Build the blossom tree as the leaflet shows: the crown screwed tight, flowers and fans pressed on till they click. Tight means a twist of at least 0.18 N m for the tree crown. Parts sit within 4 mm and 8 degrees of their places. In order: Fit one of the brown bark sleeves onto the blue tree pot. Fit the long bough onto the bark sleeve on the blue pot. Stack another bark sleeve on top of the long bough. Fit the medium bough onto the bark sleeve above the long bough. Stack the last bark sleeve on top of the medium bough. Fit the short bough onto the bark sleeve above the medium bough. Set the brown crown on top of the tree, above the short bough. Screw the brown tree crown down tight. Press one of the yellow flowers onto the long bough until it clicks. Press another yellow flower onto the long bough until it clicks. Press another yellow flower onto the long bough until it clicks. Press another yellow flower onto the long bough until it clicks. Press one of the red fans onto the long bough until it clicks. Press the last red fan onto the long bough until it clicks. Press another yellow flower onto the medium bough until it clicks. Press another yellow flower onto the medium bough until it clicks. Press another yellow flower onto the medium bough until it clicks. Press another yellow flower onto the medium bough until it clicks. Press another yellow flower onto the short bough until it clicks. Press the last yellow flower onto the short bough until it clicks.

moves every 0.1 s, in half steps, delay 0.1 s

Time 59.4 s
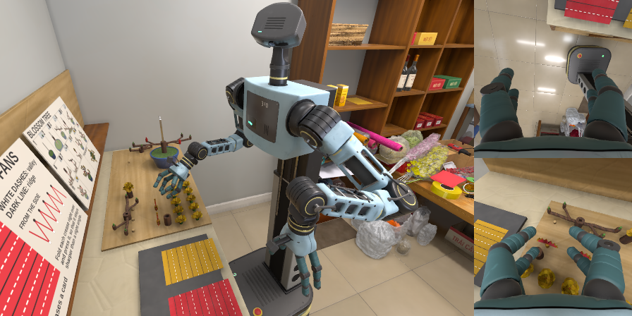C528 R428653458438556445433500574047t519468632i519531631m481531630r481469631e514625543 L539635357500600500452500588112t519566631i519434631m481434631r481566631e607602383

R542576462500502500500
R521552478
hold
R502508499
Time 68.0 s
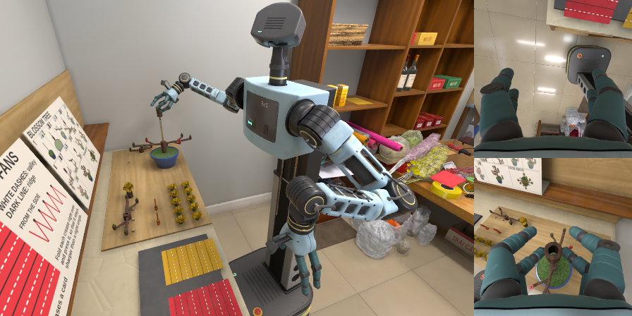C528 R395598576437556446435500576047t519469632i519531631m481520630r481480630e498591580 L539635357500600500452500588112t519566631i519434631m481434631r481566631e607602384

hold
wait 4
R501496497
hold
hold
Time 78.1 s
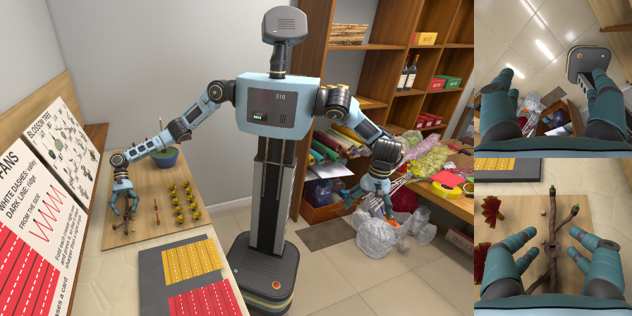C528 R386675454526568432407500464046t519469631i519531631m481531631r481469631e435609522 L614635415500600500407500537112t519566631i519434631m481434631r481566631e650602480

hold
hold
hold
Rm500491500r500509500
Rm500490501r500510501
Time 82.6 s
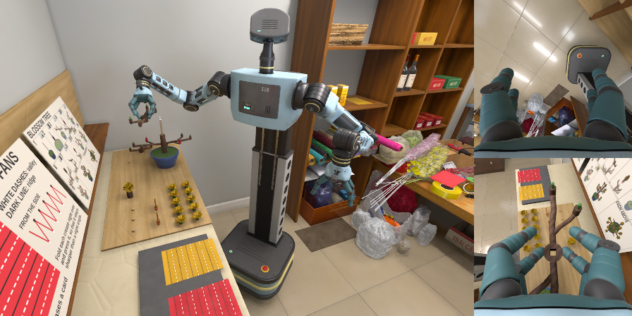C528 R395590527512568428401500483046t519469631i519531631m481521630r481479630e439595598 L588634436500600500416500554112t519566631i519434631m481434631r481566631e637602490

B456471452
B465476461
B475483472
B487490486
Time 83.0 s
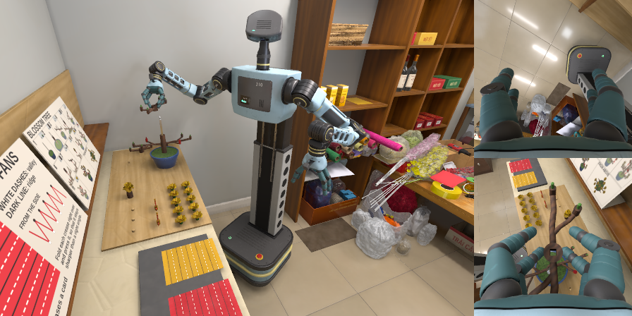C528 R394590568503568427400500496046t519469631i519531631m481521630r481479630e447595635 L574634452500600500424500565112t519566631i519434631m481434631r481566631e629602499

hold
hold
hold
hold
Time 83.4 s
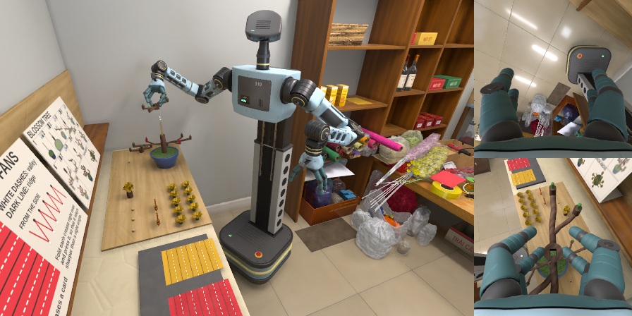C528 R394590570502568427400500498046t519469631i519531631m481521630r481479630e449595641 L573635452500600500425500566112t519566631i519434631m481434631r481566631e627602501

hold
hold
hold
hold
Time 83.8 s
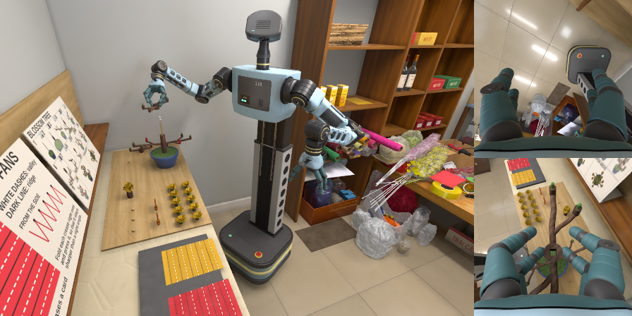C528 R394590571502568427400500498046t519469631i519531631m481521630r481479630e449595641 L573634453500600500425500566112t519566631i519434631m481434631r481566631e627602501

hold
hold
hold
R503496512500494500500
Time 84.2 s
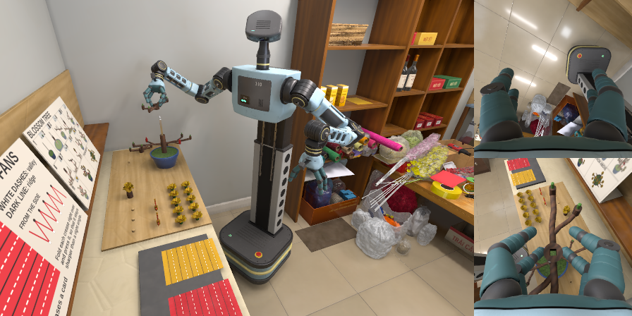C528 R394590571502568427400500498046t519469631i519531631m481521630r481479630e449595641 L573635453500600500425500566112t519566631i519434631m481434631r481566631e627602501

R506494519500486500500
R508500527500476500500
R509512526500468500500
R509524520500464500500
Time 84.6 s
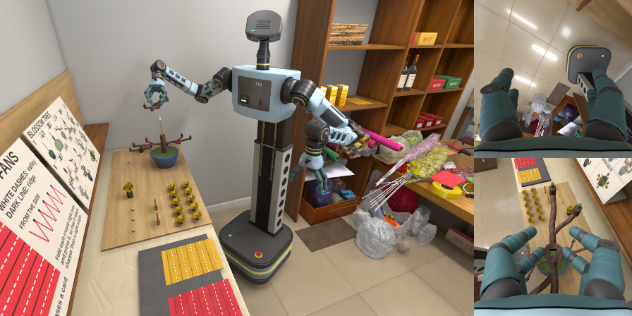C528 R395590574508568427401500489046t519469631i519531631m481521630r481479630e449594641 L573635453500600500425500566112t519566631i519434631m481434631r481566631e627602501

R507534510500464500500
R505540502500466500500
R505542496500472500500
R505530496500482500500
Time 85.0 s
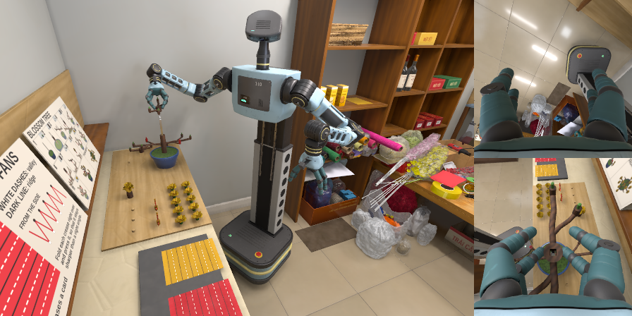C528 R396595576523568430405500469046t519469631i519531631m481521630r481479630e447593640 L573635453500600500425500566112t519566631i519434631m481434631r481566631e627602501

hold
hold
hold
hold
R504502498
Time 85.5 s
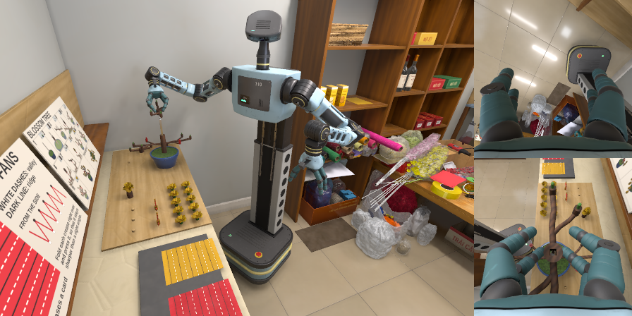C528 R397598575527568432407500464046t519469631i519531631m481521630r481479630e446593640 L573635453500600500425500566112t519566631i519434631m481434631r481566631e627602501

R504504498
R505506498
R505506498
R504508498
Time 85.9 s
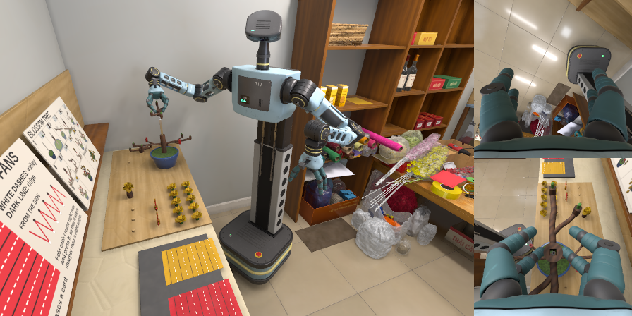C528 R397599575527568432407500464046t519469631i519531631m481521630r481479630e446593640 L573635453500600500425500566112t519566631i519434631m481434631r481566631e627602501

R502510499
R502512499
R503514501
R503514501503500501500
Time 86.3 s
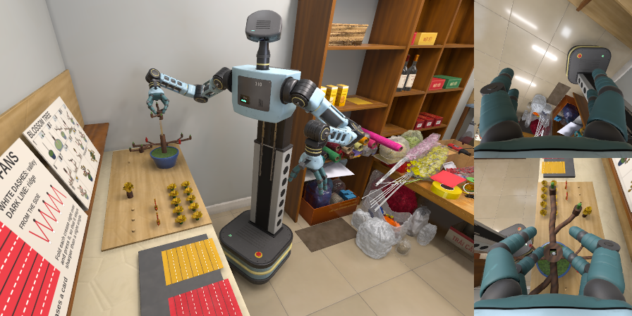C528 R397601575527568432407500464046t519469631i519531631m481521630r481479630e447594640 L573635453500600500425500566112t519566631i519434631m481434631r481566631e627602501

R503514501
R503512501
R503512501
R501514502
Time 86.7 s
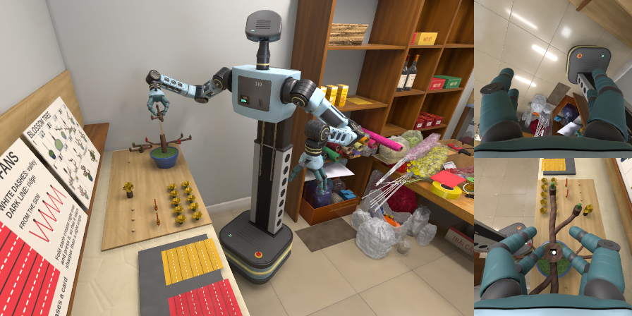C528 R397604575526569432407500464046t519469631i519531631m481521630r481479630e448594640 L573635453500600500425500566112t519566631i519434631m481434631r481566631e627602501

R501514502
hold
hold
hold
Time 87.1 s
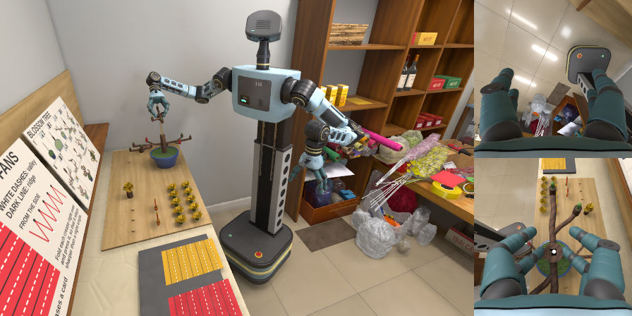C528 R397606575526569432407500464046t519469631i519531631m481521630r481479630e448595640 L573635453500600500425500566112t519566631i519434631m481434631r481566631e627602501

hold
R502528499
R502556499e517512504
R503578501497500499500e520518502
R503584503
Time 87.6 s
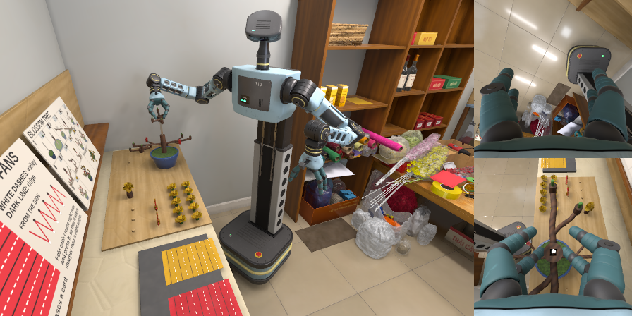C528 R397609574526569432407500464046t519469631i519531631m481521630r481480630e449596640 L573635453500600500425500566112t519566631i519434631m481434631r481566631e627602501

R503584503
R503582501500498500500
R503564501
R503542501
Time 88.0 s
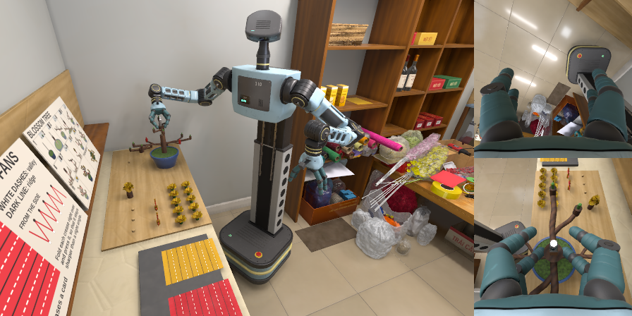C528 R397623574527568431407500463046t519469631i519531631m481521630r481480630e452599640 L573635453500600500425500566112t519566631i519434631m481434631r481566631e627602501

R503520501
hold
hold
hold
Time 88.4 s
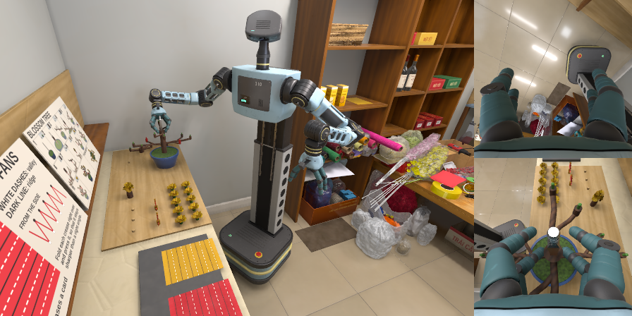C528 R397629574528568432407500463046t519469631i519531631m481521630r481480630e453600639 L573635453500600500425500566112t519566631i519434631m481434631r481566631e627602501

Rm500487496r500512496
Rm500496499r500504499
Rt500499500i500501500m500501500r500499500
R502498504m500502500r500497500
R499490512t500501500i500499500r500498500
R493476525500502500500t500501500i500499500
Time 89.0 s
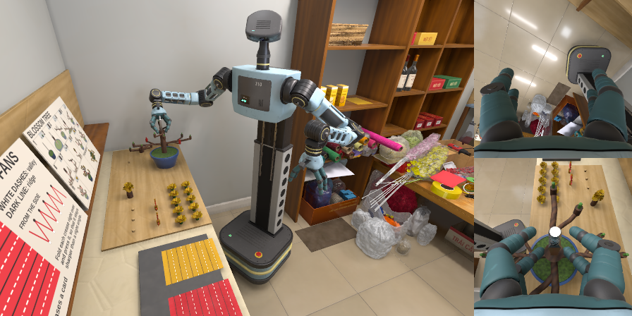C528 R397629575527568432407500463048t519468631i519532631m481524631r481478630e453600639 L573635453500600500425500566112t519566631i519434631m481434631r481566631e627602501

R486458543500506500500
R481444556498514501500
R481440565497526499500m500506500r500492500
R481442565495538498500m500507500
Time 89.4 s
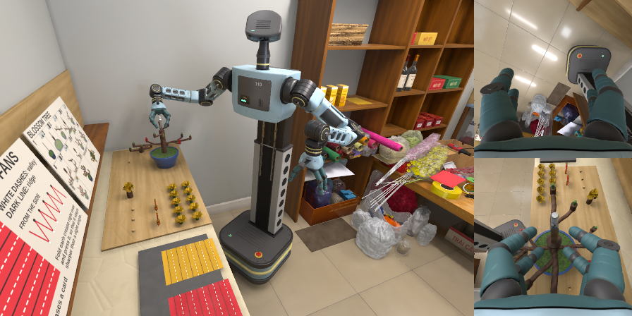C528 R395622582524568430406500467046t519469631i519531631m481524631r481477630e453599640 L573635453500600500425500566112t519566631i519434631m481434631r481566631e627602501

R484450564495546498500
R488458562496548500500i500501500r500496500
R493466558496550500500
R494472557496550500500r500499501
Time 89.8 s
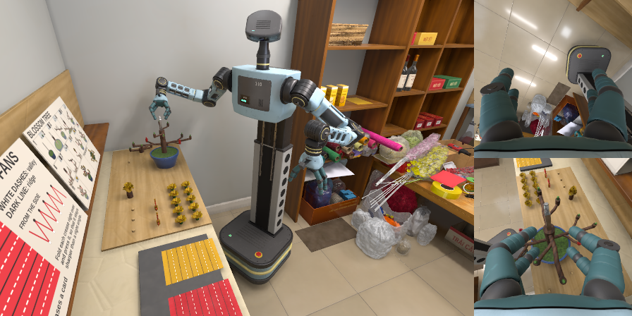C528 R392614592506565425400500492046t519469631i519531631m481530631r481470630e460601643 L573635453500600500425500566112t519566631i519434631m481434631r481566631e627602501

R496478556496550500500r500499501e554514509
R496482556496548500500
R498488555496548500500
R500494555496548500500
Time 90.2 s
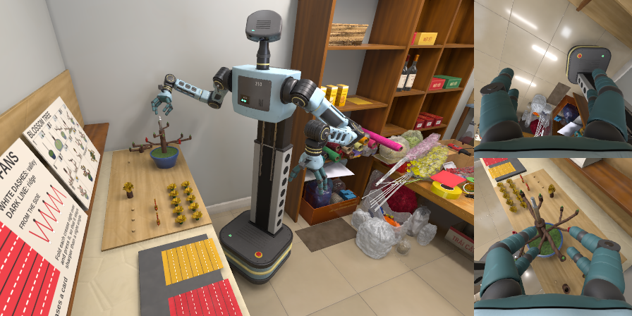C528 R390610602484564425402500521047t519469631i519532631m481531631r481468631e469604644 L573635453500600500425500566112t519566631i519434631m481434631r481566631e627602501

R502500554496550502500
R504506553496550502500
R505512552495550502500
R505518552495550502500
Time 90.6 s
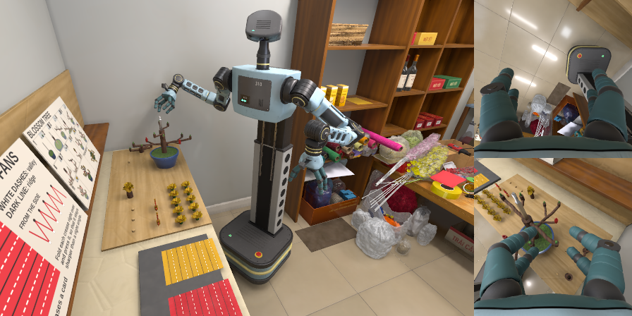C528 R390610611462562431412500548047t519469631i519532631m481531631r481468631e479607643 L573635453500600500425500566112t519566631i519434631m481434631r481566631e627602501

R506524550497548503500
R506530548497548503500
R507538545497548503500
R508544542497550503500
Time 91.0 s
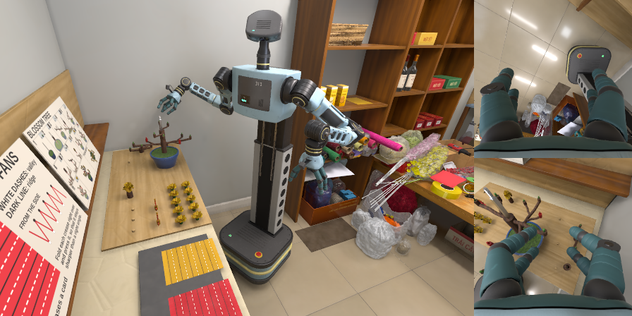C528 R391614620443559443429500570047t519469631i519532631m481531631r481468631e489612639 L573635453500600500425500566112t519566631i519434631m481434631r481566631e627602501

R510552542497550503500
R509562540497550503500
R508578542497544503500
R503596542499538503500
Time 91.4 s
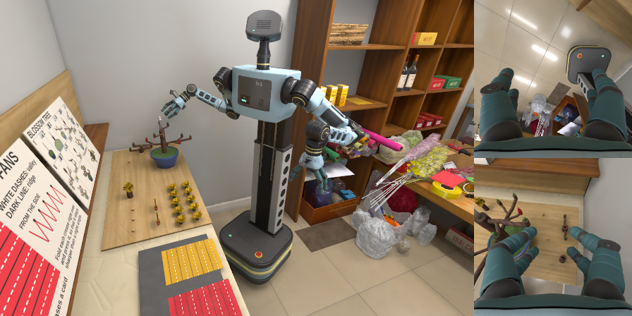C528 R392623627428557460452500588047t519469631i519532631m481531631r481468631e499616631 L573635453500600500425500566112t519566631i519434631m481434631r481566631e627602501

R500616539501524502500
R496632535
R489640525
R485640515
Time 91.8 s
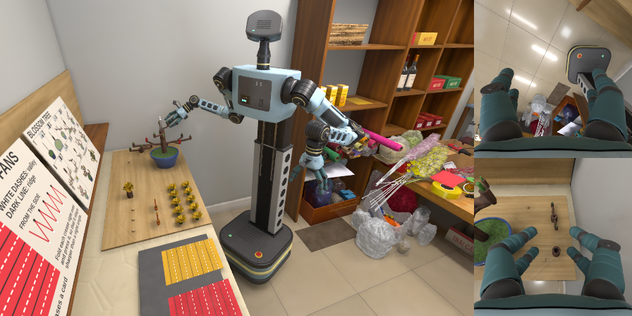C528 R391642634423556470464500593047t519469631i519532631m481531631r481468631e504620622 L573635453500600500425500566112t519566631i519434631m481434631r481566631e627602501

R480626504
R480604498
R485566496
R492532497
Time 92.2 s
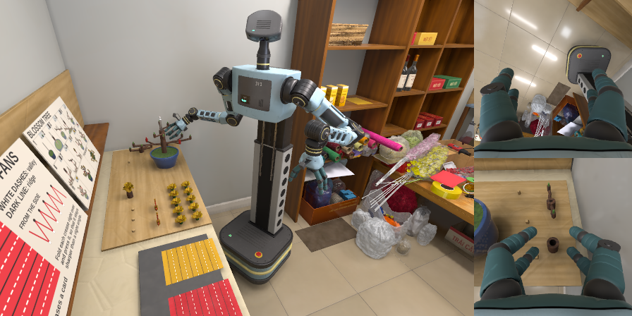C528 R388662635422555470464500593047t519469631i519532631m481531631r481468631e500623618 L573635453500600500425500566112t519566631i519434631m481434631r481566631e627602501

hold
hold
hold
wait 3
R498500501
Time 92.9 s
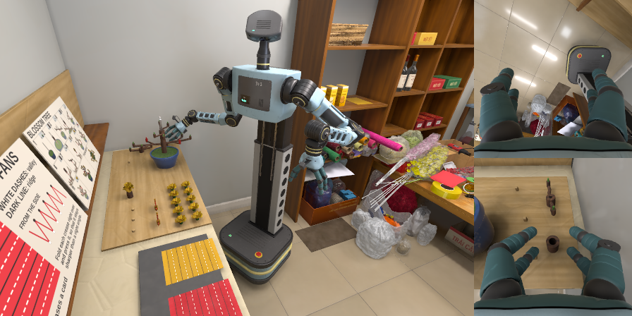C528 R388665635423556470464500593047t519469631i519532631m481531631r481468631e498624617 L573635453500600500425500566112t519566631i519434631m481434631r481566631e627602501

R496502502
hold
hold
R500500500
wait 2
R489514494
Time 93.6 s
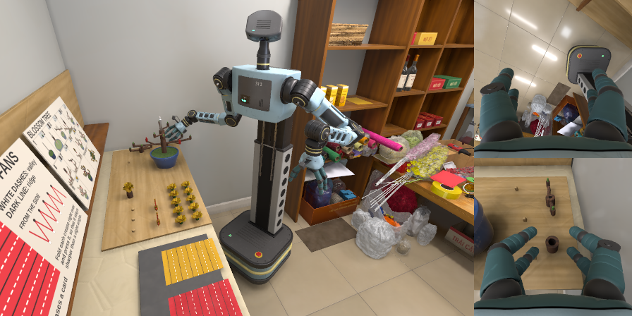C528 R387665635423556470464500593047t519469631i519532631m481531631r481468631e498624618 L573635453500600500425500566112t519566631i519434631m481434631r481566631e627602501

R477528488
R469540483
R469544485
R475536489
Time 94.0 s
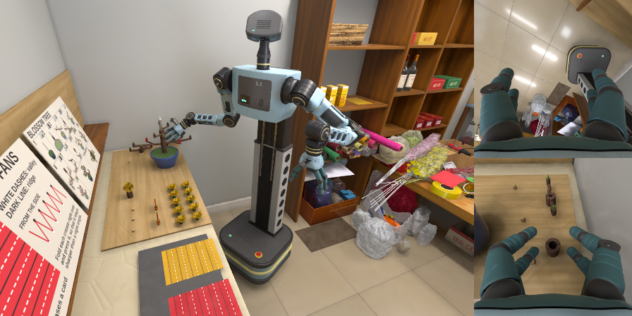C528 R384669633423556470464500593047t519469631i519532631m481531631r481468631e495624617 L573635453500600500425500566112t519566631i519434631m481434631r481566631e627602501

R484524494
R492512497
hold
hold
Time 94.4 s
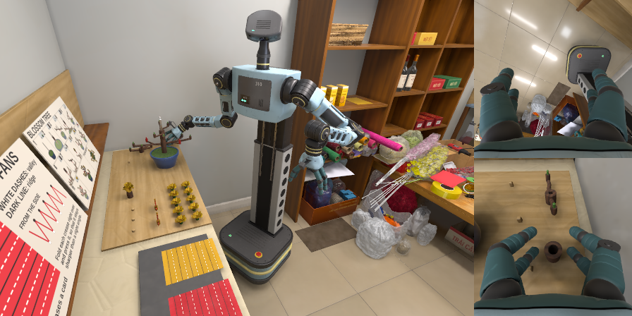C528 R381674632423556470464500593047t519469631i519532631m481531631r481468631e491625616 L573635453500600500425500566112t519566631i519434631m481434631r481566631e627602501

hold
Rm500492501r500508500
Rt500499500m500491501r500510501
Rm500483496r500517496
Rm500483495r500517495
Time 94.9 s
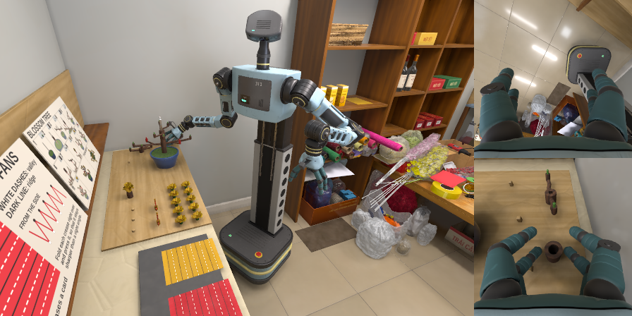C528 R381674632423556470464500593047t519469631i519532631m481524631r481475632e491625616 L573635453500600500425500566112t519566631i519434631m481434631r481566631e627602501

Rm500483494r500517494
Rm500484494r500517494
hold
Rm500484494
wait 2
R500484500
R500466500
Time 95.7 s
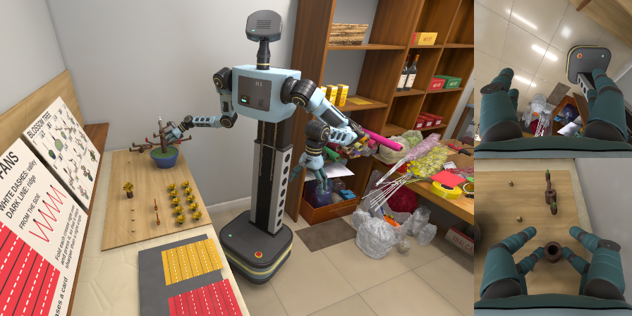C528 R381674632423556470464500593047t519468631i519532631m481520630r481480630e491625616 L573635453500600500425500566112t519566631i519434631m481434631r481566631e627602501

R502436499498494501500
R503410497498486501500
R507386490498476501500
R510374483500470500500
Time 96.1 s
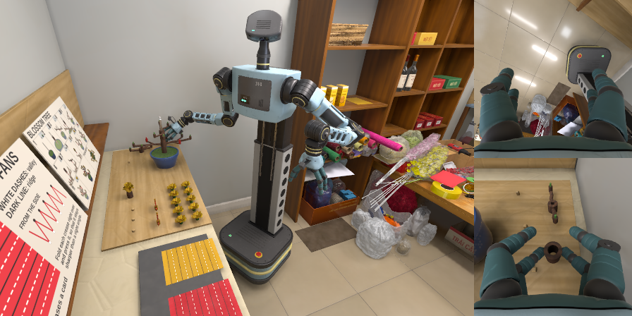C528 R381663631424556467460500592047t519468631i519532631m481520630r481480630e493624618 L573635453500600500425500566112t519566631i519434631m481434631r481566631e627602501

R512368473500464500500
R515370465500460500500
R516374458498456501500
R519380453498454501500
